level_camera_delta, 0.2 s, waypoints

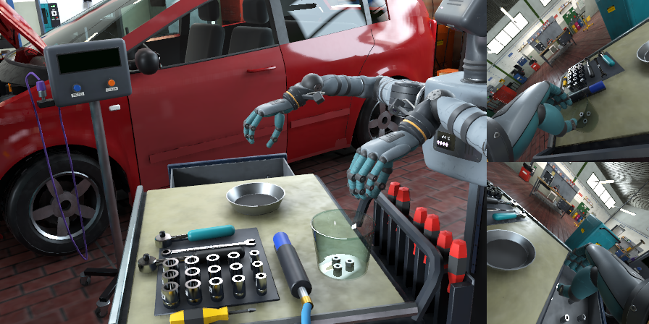R 25 427 1334, -35 93 -11, -89 -37 -27, 41, tips 15 19 124, 21 75 125, 4 75 125, -13 76 122, -27 77 109. L 221 404 898, -26 96 -9, 90 28 33, 29, tips 14 -25 124, 21 -69 125, 4 -69 126, -12 -70 122, -28 -72 109. Camera 687, -2 34 94, 100 6 0

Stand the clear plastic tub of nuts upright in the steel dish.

R500500500500499500501t500500500i500499500m500500500r500499500l500500500 L494530499500500500499t500500500i500501500m500500499r500500500l500500500
